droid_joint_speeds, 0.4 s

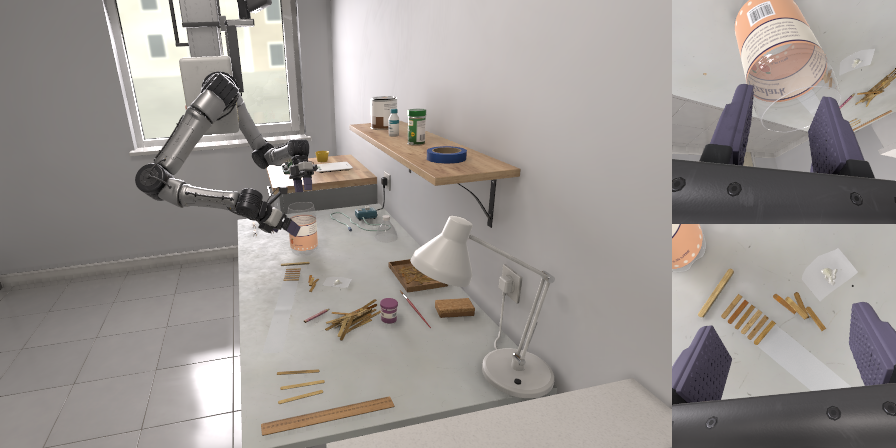R joints -47 19 38 116 78 -57 108, 204 -459 229, 64 31 -70, 53 -84 12, 94. L joints 22 9 -62 109 33 -88 106, 322 -94 252, 0 -40 -92, 59 -74 32, 46. Torso joints 560. Base. Camera 99 -1850 791, 18 91 -37, 98 -21 -4

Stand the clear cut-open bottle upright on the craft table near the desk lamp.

[0.00, 0.00, 0.00, 0.00, 0.00, 0.00, 0.00, 0.00, 0.18, -0.12, -0.38, -0.06, -0.20, 0.02, -0.30, 0.51, 0.000, 0.000, 0.000, 0.000]
